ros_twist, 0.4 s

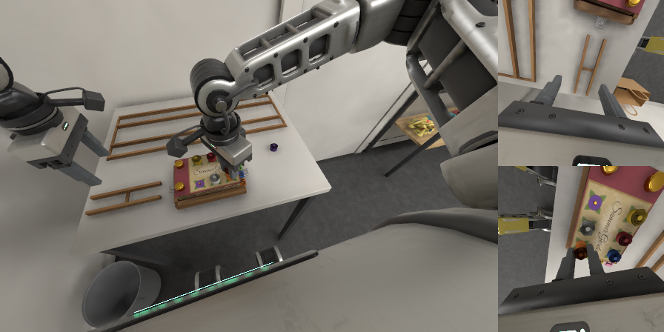R 339 -41 865, 0 0 -100, 89 46 0, 23. L 407 236 907, 0 0 -100, -100 3 0, 70. Base. Head -17 55. Camera 109 -21 1204, 55 -17 -82, -29 -96 0

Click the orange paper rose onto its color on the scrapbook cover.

right_twist: {linear: {x: 0.000, y: 0.000, z: -0.046}, angular: {x: 0.00, y: 0.00, z: 0.00}}
right_gripper: {position: 0.000}
left_twist: {linear: {x: 0.000, y: 0.000, z: 0.000}, angular: {x: 0.00, y: 0.00, z: 0.00}}
left_gripper: {position: 0.070}
cmd_vel: {linear: {x: 0.000, y: 0.000}, angular: {z: 0.000}}
head: {pan: 0.00, tilt: 0.00}
